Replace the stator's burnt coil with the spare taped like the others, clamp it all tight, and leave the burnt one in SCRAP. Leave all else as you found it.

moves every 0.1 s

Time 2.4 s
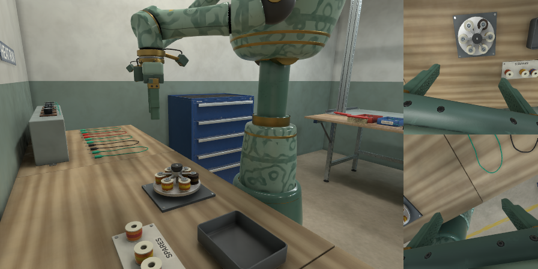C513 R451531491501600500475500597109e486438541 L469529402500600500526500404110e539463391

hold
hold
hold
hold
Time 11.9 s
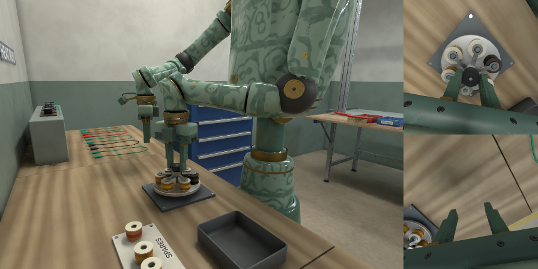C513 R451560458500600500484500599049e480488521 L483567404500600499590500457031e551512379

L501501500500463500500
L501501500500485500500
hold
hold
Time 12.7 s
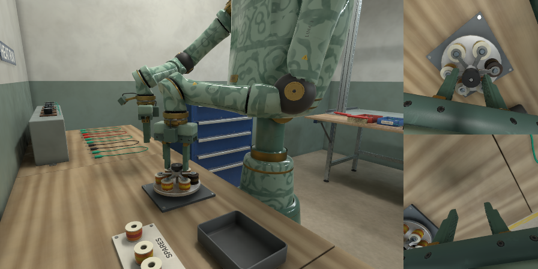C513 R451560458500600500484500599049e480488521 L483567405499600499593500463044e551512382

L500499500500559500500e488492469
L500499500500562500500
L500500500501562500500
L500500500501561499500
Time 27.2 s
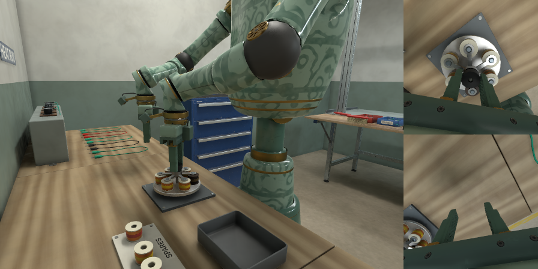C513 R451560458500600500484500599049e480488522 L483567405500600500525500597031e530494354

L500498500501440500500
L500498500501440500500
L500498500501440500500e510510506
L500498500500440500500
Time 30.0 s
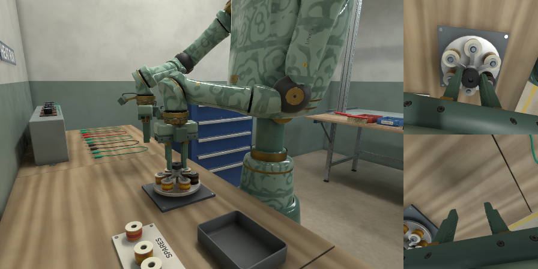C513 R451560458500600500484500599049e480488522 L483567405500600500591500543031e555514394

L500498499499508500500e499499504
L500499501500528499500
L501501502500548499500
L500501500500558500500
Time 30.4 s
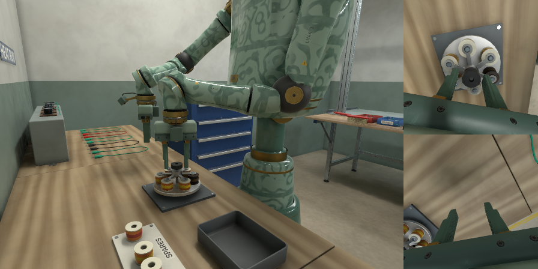C513 R451560458500600500484501599049e480488521 L483566404500600499600500507044e554513391

L500501500501560500500
L501500500501560500500
L501500500500560500500e489494468
L501500501500560500500
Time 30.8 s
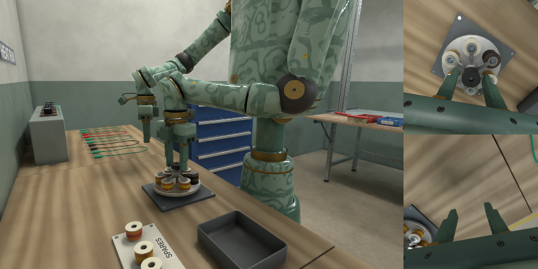C513 R451560458500600500484500599049e480488522 L483566405499600500570500429044e550512378

L500500500500560500500
L500499500500560500500
L500499500500560500500
L500499500500559499500
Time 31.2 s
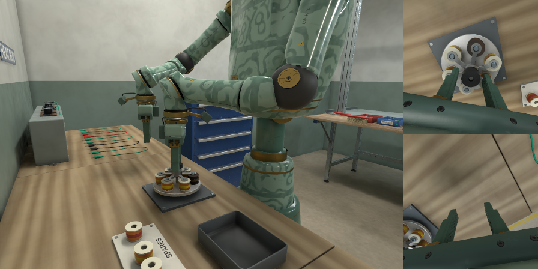C513 R451560458500600500484500599049e480488522 L483566404499600500502500400044e545508368

L500500500500560499500
L500500500500560500500
L501499499500560500500
L500499500500560500500
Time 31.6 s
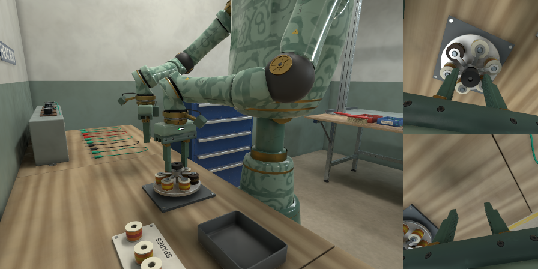C513 R451560458500600500484500599049e480488522 L483566404500600500418500442044e540503362

L500499500500560500500
L500500500500560500500
L501500500500559500500
L501499500500559499500
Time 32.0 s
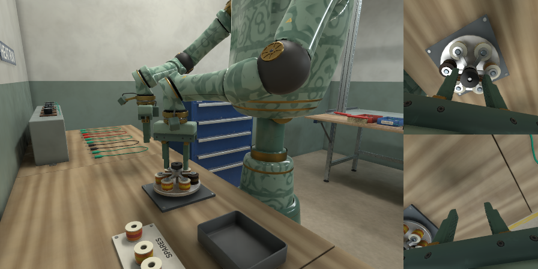C513 R451560458500600500484500599049e480488522 L483567404500600500403500524044e536499357

L500499500500560499500
L500500500500560500500
L500500500500556500460
L500499500500534500460
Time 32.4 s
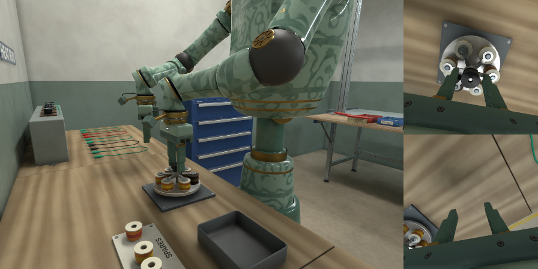C513 R451560458500600500484500599049e480488522 L483567404501600500453501589036e532496355

L500499500500507500464
L500499500501475500500
L500499500501452500500e509509505
L500498501500441500500
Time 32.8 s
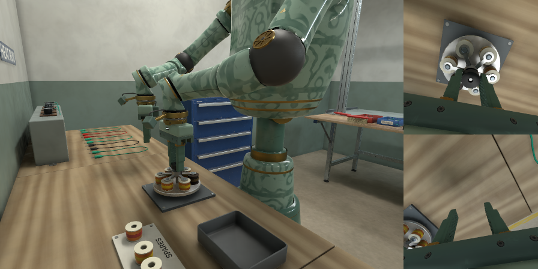C513 R451560458500600500484500599049e480488522 L483567404501600500434500575031e533497355

L500498501500439500500
L500498501500439500500
L499498501500439501500
L499498501500440501500
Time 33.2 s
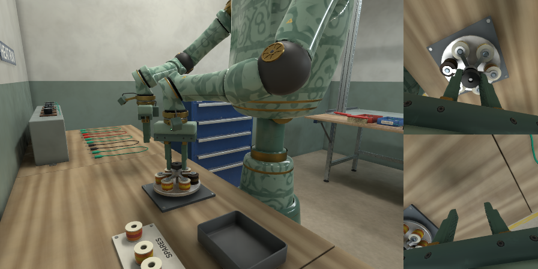C513 R451560458500600500484500599049e480488522 L483566404500600500400500497031e537500358

L499498501500440500500
L499497501500439500500
L499497501500439500500e512511514
L499497501500439500500
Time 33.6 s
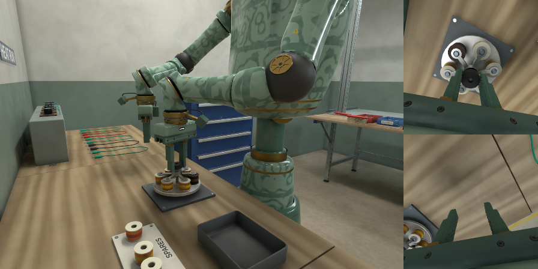C513 R451560458500600500484500599049e480488522 L483566404500600500438500422031e541505363

L498497501500439500500
L498497500500439500500
L498497500500439500500
L498496500500439500500
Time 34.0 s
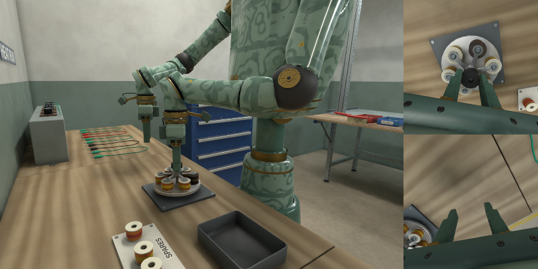C513 R451560458500600500484500599049e480488522 L483566405500600500510500400031e546509370

L498496500500439500500
L498496500500440500500
L498496499500439500500
L499496499499439500500
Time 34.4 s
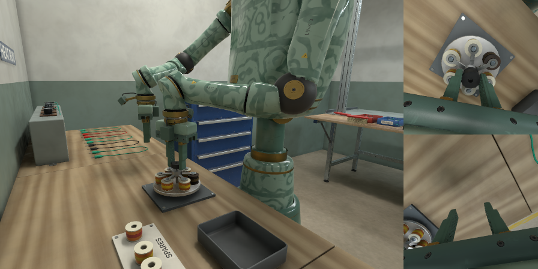C513 R451560458500600500484500599049e480488522 L483566405500600501588500453031e551512381

L499498499499443500500
L500499500499464500500
L500499499500486500500
Le500499497
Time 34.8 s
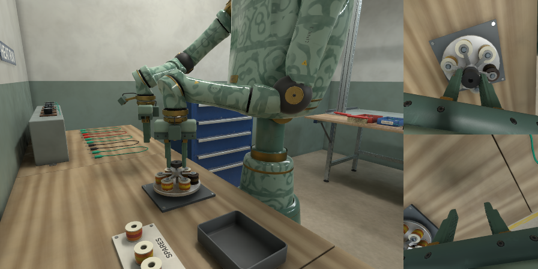C513 R451560458500600500484500599049e480488522 L483565405500600500600500505031e553514391

L500500499
hold
L500499499
L500492499
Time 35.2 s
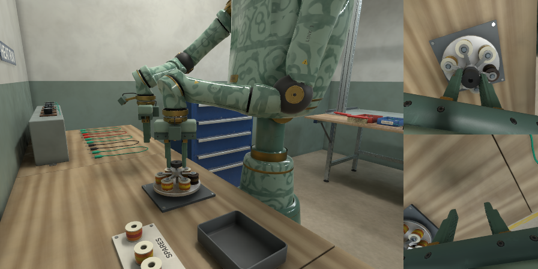C513 R451560458500600499484501599049e480488522 L483565405500600500600500506031e553513390

R501499498 L503486497499503501500
R505499492 L513486491499513501500
R511499483 L526492484500524500500
R520500469 L538497476500534499500e532501462
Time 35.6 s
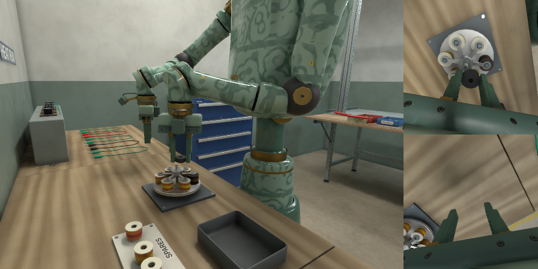C513 R453560455500600500484501599049e480488519 L488560401499600499599501489031e559514387

R528500457 L546500470500542499500
R533500449 L550501467500546499500
R534499446 L551501467501547499500
R535499446 L551501468501547499500
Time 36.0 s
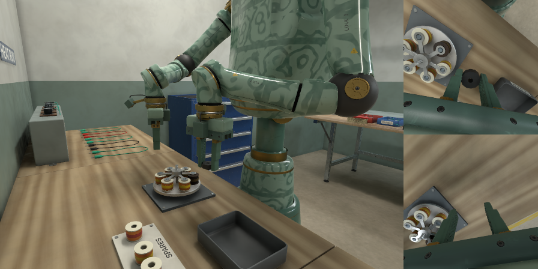C513 R465560435500600500484500599049e482492503 L507560388499600500574500433031e576510364

R535499446 L551501468500547499500
R534500448500500500500 L551503467500546499500
R530499452 L550507468500544500500
R523499464 L541518474500537500500
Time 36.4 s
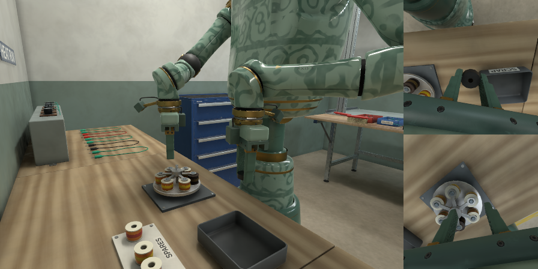C513 R479561413500600500484500599049e488492483 L528562375499600500517500401031e591494342

R516499477 L530529481500529500500
R507500489 L518538490500517499500
L508540496500508500500
R500499500 L503535499
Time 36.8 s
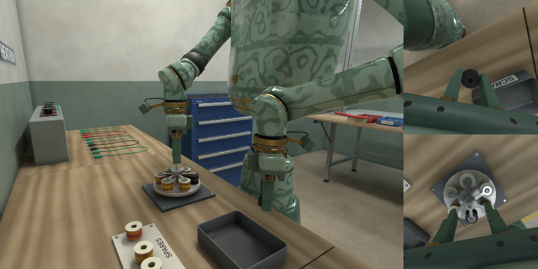C513 R483561406500600500484500599049e491492477 L537576369500600500488500401031e595490339

L501526500
L500517500
L500511501
L500506501
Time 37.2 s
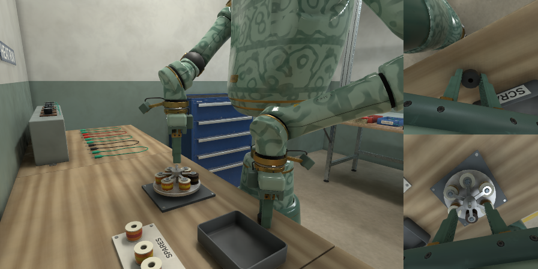C513 R483560407500600500484500599049e491492477 L537584369499600500488500401031e594493342

hold
hold
R500505499501500500497 L500504501500500500517
R500510498500500500496
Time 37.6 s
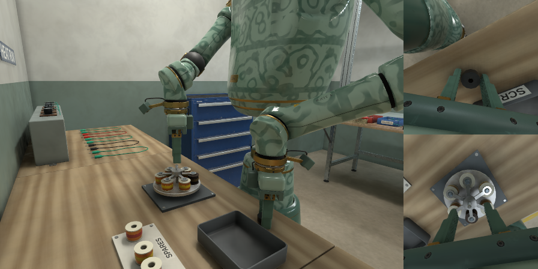C513 R483561407500600500484500599046e491492476 L537584369499600500488500401048e594493343

R500498500 L500500500
hold
hold
L500500500501500500494
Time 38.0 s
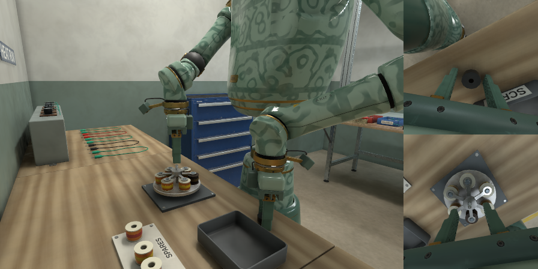C513 R483561407500600500484500599045e491492477 L537584369499600500488500401048e594493343

hold
R500500500
L500499501500500500506
R500504500 L500493501
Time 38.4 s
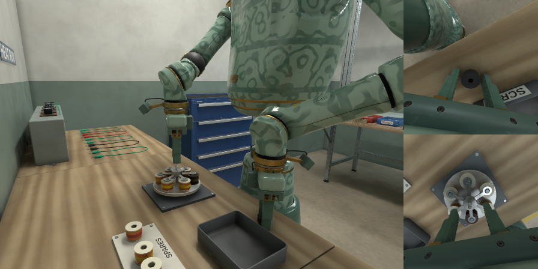C513 R483561406500600500484500599045e491492477 L537584369499600500488500401048e594493342

R501509499 L500486501
R501514499 L500477500
R501517499 L500471500
R501516500 L500472500
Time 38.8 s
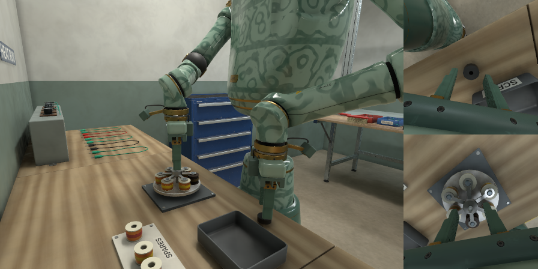C513 R483566406500600500484500599045e493493475 L537576369499600500488500401048e595489339

R500512500 L500479500500500499500
R500508500 L500488500
R500504500
hold
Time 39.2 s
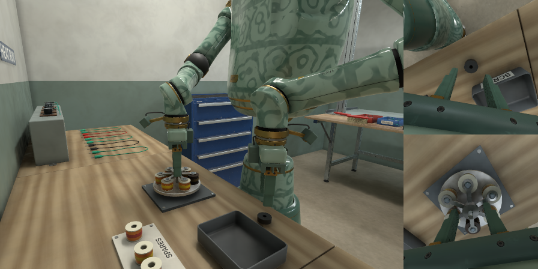C513 R484570406500600500484500599045e495493474 L537570369500600501488501401048e595487337

hold
R500499500500500500460
R500500500500500500460
R500500500500500500469
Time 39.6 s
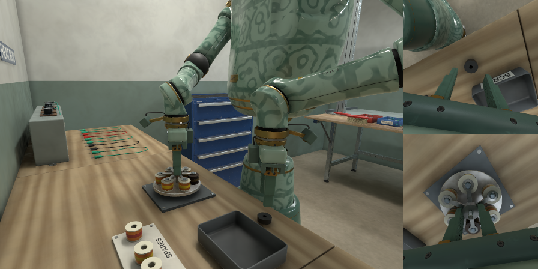C513 R483570406500600500484500599027e495493474 L537570369500600501488501401048e595487337

hold
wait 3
R500497500
R500492500
R500486500
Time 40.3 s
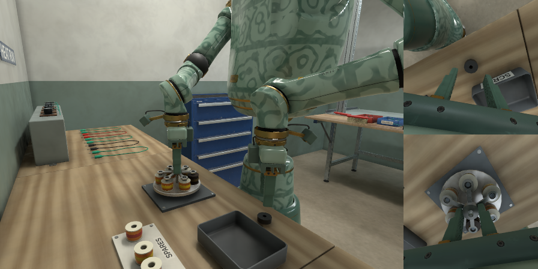C513 R484568406500600500484500599027e495493474 L537570369500600501488501401048e595487337

R500482501
R500481501
R500482500
R500489500
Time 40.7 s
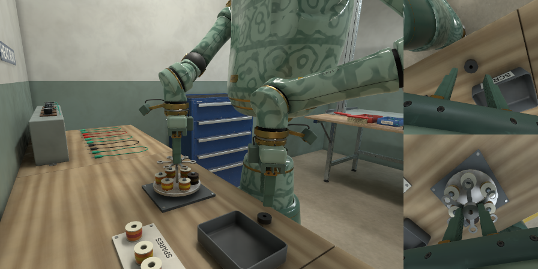C513 R483561406500600500484500599027e492492476 L537570369500600501488501401048e595487337

hold
hold
R496499508 L495494505
R489499518 L487488511
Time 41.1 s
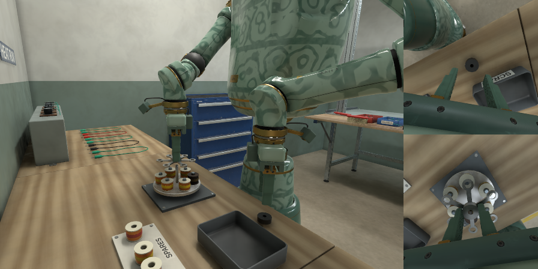C513 R482560408500600500484500599027e491492477 L536569370500600501488501401048e595487337

R480500532e485501531 L475480521500504500500
R473500543 L466476529500511500500
R468500551 L458480535500527500500
R466500554 L453489539500543500497
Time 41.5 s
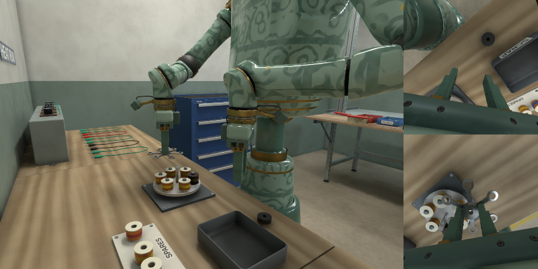C513 R471560426500600500484500599027e485493493 L521561383500600500462501408048e584496342

R465500555 L451495541500554501500
R465499554 L452497540500558501500
R467499552 L455498538500556500500e445512524
R470500548 L460499534500551500500e451507524
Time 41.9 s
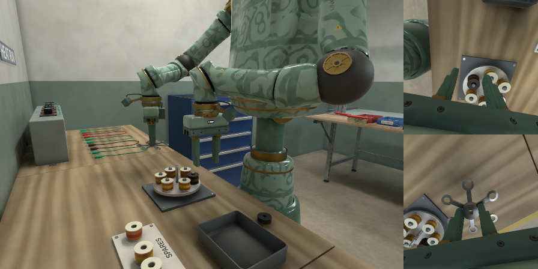C513 R457560448500600500484500599027e481491513 L502560399501600500407501463045e559504352

R477500537 L470499526500539501500
R485499525 L481499517500526501497
R493499512 L491500508501513500497
hold
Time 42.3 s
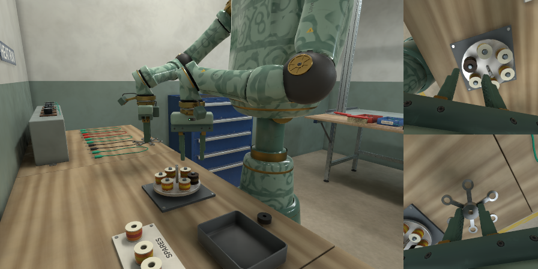C513 R451560457500600500484500599027e481489521 L494560405501600500400501496042e547504357

hold
hold
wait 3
L501499500
hold
